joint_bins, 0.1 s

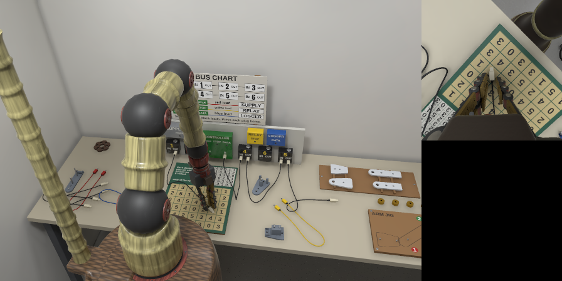R joints -4 30 56 78 -19 23 151, 498 -3 31, -10 -13 -99, -77 63 -1, 21. Torso joints 355. Base. Camera -543 -373 1264, 74 24 -63, 27 -96 -5

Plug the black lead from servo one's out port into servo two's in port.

128 130 124 131 127 127 129 0 128 128 128 128
